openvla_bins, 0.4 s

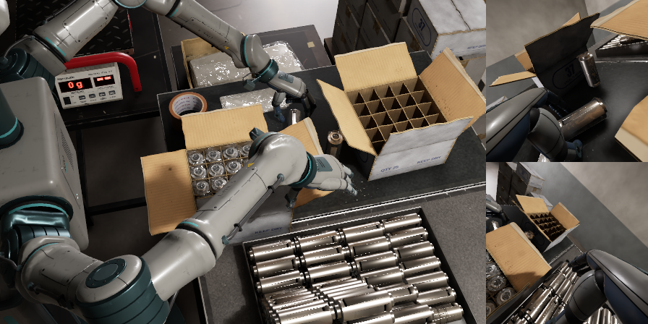R 143 57 1073, 0 58 81, 90 -36 26, 93, tips 15 -10 122, 21 103 119, 4 105 123, -13 105 119, -28 101 98. L 137 -118 1466, 13 77 62, -98 1 19, 52, tips 15 -14 122, 24 -82 123, 6 -81 123, -9 -31 79, -18 -32 70. Camera 1147, 0 -58 -81

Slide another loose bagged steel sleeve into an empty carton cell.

128 128 128 128 128 128 255 128 128 128 128 128 128 128 128 128 128 128 128 128 128 128 128 137 119 162 118 133 143 128 128 128 128 128 128 128 128 128 128 128 128 128 128 128
